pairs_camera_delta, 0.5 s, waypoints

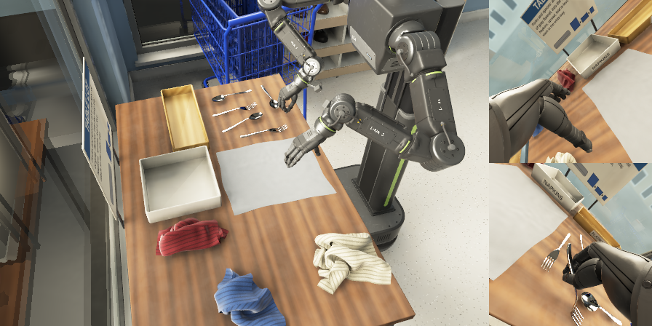R 172 -212 1588, 3 68 74, -97 19 -13, 0, tips 13 37 104, 18 45 105, 4 44 105, -10 46 102, -23 42 91. L 176 -19 1212, 4 67 74, 97 -21 14, 81, tips 13 10 103, 18 -89 104, 3 -90 105, -11 -90 102, -24 -88 86. Base. Camera 1906, -3 -67 -74

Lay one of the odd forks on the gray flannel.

R: position x=+1 y=+84 z=-75 rotation rx=+0.0 ry=-0.3 rz=-0.4 thumb thumb_x=+0 thumb_y=+4 thumb_z=-2 index index_x=+0 index_y=-3 index_z=-1 middle middle_x=+0 middle_y=-1 middle_z=+0 ring ring_x=+0 ring_y=+0 ring_z=+0 little little_x=+0 little_y=+0 little_z=+0 | L: position x=+0 y=+0 z=+0 rotation rx=+0.0 ry=+0.0 rz=+0.1 | base forward=+0 left=+0 turn_left=+0.0
